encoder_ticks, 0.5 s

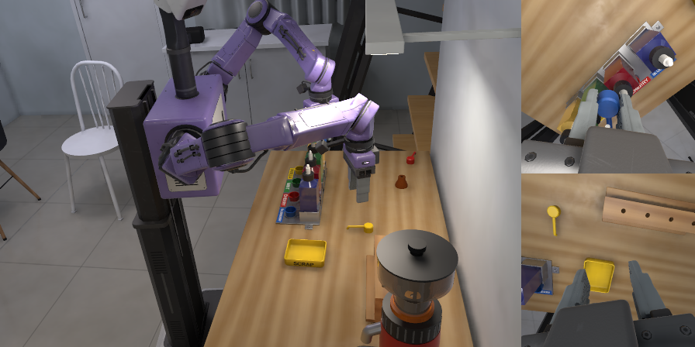R joints 138 49 46 102 -32 -97 57, 500 -261 232, 0 0 -100, 20 -98 0, 50. L joints 139 18 56 104 -22 -83 23, 428 33 240, 0 0 -100, -90 -43 0, 26. Torso joints 705. Base. Camera 370 -1279 905, -9 86 -51, 99 5 -10
3615,2601,2575,3203,1683,945,2692,50,3632,2252,2690,3235,1799,1102,2312,26,705,0,0,2048

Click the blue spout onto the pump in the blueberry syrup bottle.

3613,2600,2575,3203,1682,947,2692,50,3746,2063,2668,3218,1949,1216,2741,0,705,0,0,2048
